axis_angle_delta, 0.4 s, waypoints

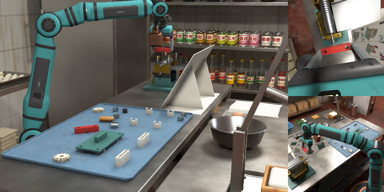R 596 432 242, -3 30 -95, 99 12 0, 89. Base. Camera 1422 -1436 495, -43 87 -25, 89 45 0

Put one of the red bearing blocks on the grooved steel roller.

position: -2.1 4.5 -2.1; rotation: 0.87 0.15 0.47 0.5; gripper: 7.9
base: 0.0 0.0 0.0
